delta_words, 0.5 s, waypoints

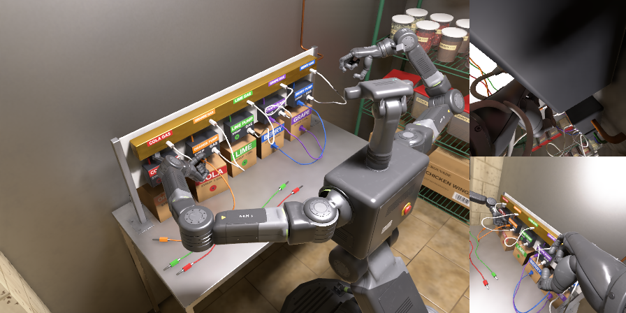R 387 646 1211, -46 88 -12, -86 -41 31, 19, tips 16 23 106, 17 70 108, 6 44 74, -10 40 66, -22 39 59. L -166 889 1046, 62 3 78, 9 -100 -3, 9, tips 17 -31 105, 18 -64 108, 6 -45 63, -10 -43 56, -22 -41 51. Base. Camera 1103, -4 64 77, 100 6 0

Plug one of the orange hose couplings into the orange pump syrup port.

R near 1 open 1t500499500i500501500m500500500r500500499l500500499 L right 12 up 1 near 45 tipaway 0 open 9t500507501i499495499m500501510r500502507l501502506 B500500500
